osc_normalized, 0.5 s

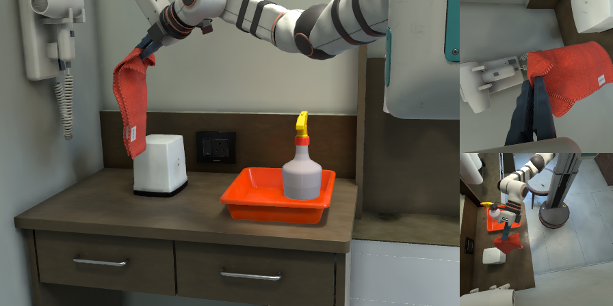R 611 -576 1141, 77 -42 -49, -53 2 -85, 5. Camera 130 547 1204, 25 -94 -23, -97 -25 -3

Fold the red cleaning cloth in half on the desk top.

[0.244, 0.020, 0.075, -0.023, -0.282, -0.016, 1.00]
